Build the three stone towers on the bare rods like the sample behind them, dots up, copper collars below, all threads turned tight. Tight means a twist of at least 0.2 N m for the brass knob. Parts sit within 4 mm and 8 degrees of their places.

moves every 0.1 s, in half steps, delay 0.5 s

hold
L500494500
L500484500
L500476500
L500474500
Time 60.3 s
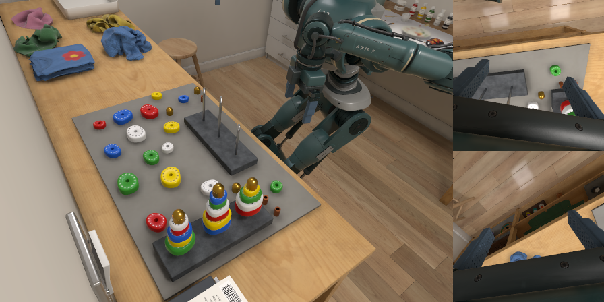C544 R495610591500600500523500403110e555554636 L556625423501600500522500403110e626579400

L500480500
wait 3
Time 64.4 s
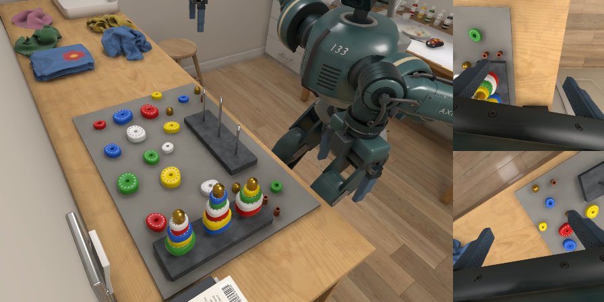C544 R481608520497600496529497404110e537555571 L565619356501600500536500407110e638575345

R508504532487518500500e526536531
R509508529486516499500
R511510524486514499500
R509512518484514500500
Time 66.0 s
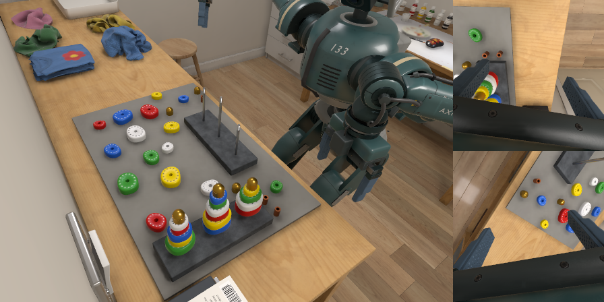C544 R486615531495590457494457410110e548591593 L565619356501600500536500407110e638575345

R499498444500480496500e447504469 Le498500501
R500492441504480498500e443494465 Le498502501
R499488444509480500500e444486460
R502488453512482501500e453478464 Le500500500
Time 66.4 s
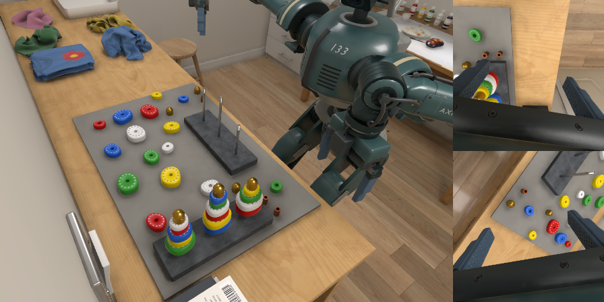C544 R485617521503587451501451413110e539600590 L565619356501600500536500407110e638575345

R502486458513484502500e457470462
R501484463514486506500e466464466
R501484468517486507500e471458468
R502482474517490507500e475454466
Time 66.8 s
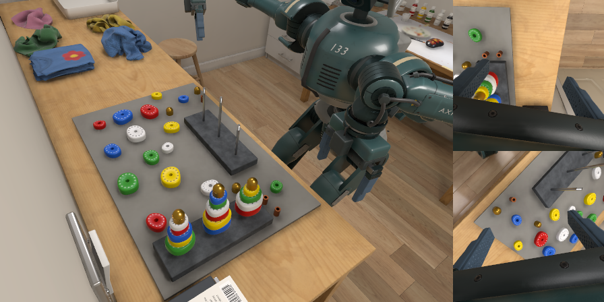C544 R485617509512588453511452413110e527602584 L565619356501600500536500407110e638575345

R502480478518492508500e478458467
R500480484518494508500e484456470
R498480488518494508500e489454472
R498480492518496508500e496452475
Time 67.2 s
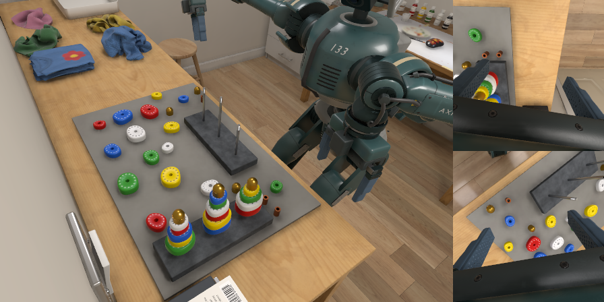C544 R485614500515592465523462410110e518596576 L565619356501600500536500407110e638575345

R500480496516498509500e499456478
R499480498515500508500e501460481
R497482499514500509500e502464483
R497484499513500507500e504468486
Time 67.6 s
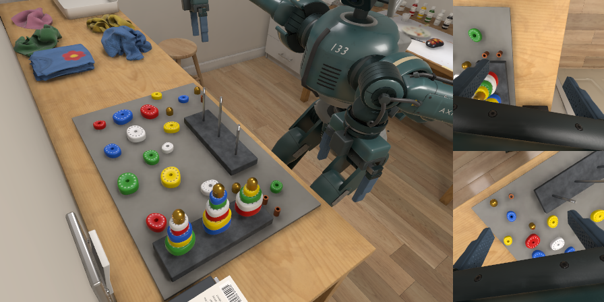C544 R486609496511597479530476408110e513586569 L565619356501600500536500407110e638575345

R499486503510500506500e505474488
R499488503507502505500e507478492
R499490503506502503500e505484493
R498494501506500503500e503486494
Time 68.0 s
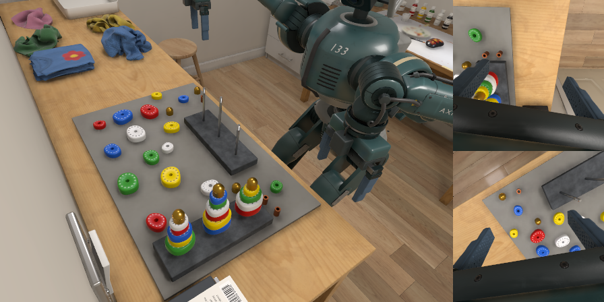C544 R485605495506599491532490406110e513577564 L565619356501600500536500407110e638575345

R498496501
hold
R500500500
hold
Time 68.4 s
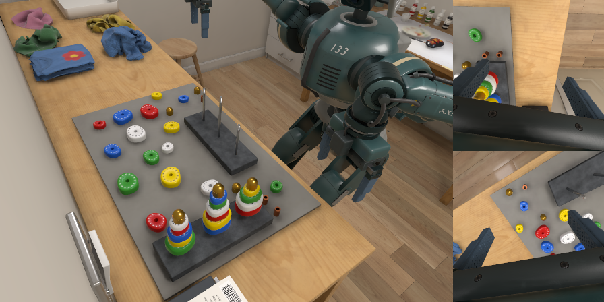C544 R485602495501600498532498405110e514571561 L565619356501600500536500407110e638575345

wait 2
R500514500501500497500
R503532501502500495500
R504560503503500489500
R505582502505500484500
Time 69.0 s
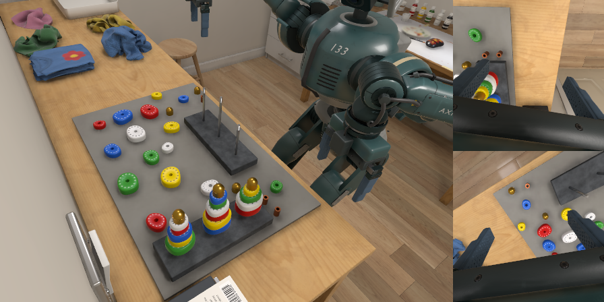C544 R485602496500600500532500405110e514569560 L565619356501600500536500407110e638575345

R505598502506500481500
R505604502507500480500e481532494
R505604502505500479500e481530490
R507602501505500479460e479532486
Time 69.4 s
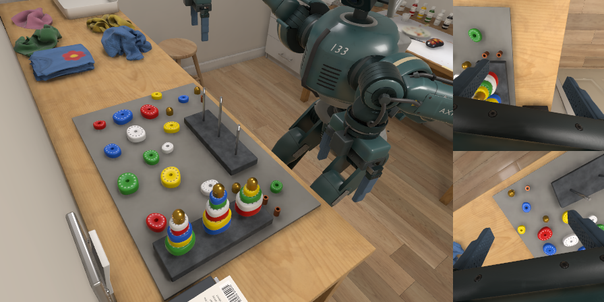C544 R485606496503600501532500405110e513570561 L565619356501600500536500407110e638575345

R507602501507500480460e476536481
R505602502507500480460e476536477
R505594502507500483460e479534477
R504580500504500486460e481530476
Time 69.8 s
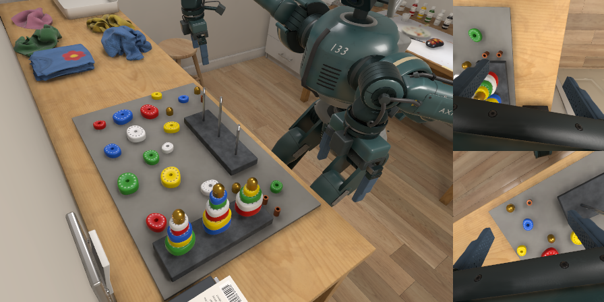C544 R486627496517598506532500405110e510577560 L565619356501600500536500407110e638575345

R503556501501500490460
R501534502502500495460
R500514500501500497467
hold
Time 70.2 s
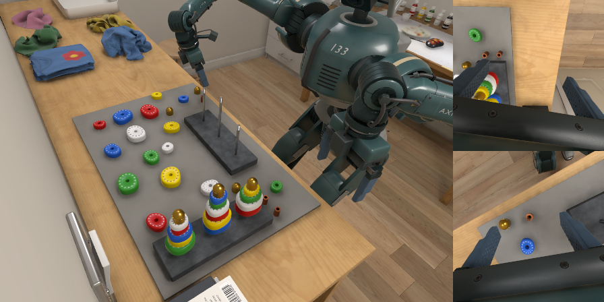C544 R487649496532594511532500405085e505585556 L565619356501600500536500407110e638575345

hold
hold
R500500500
hold
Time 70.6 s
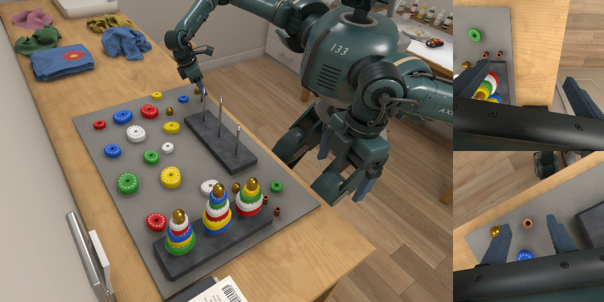C544 R488660496538592512532500405049e502590552 L565619356501600500536500407110e638575345

hold
R499500498
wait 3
R501514502
R503530505
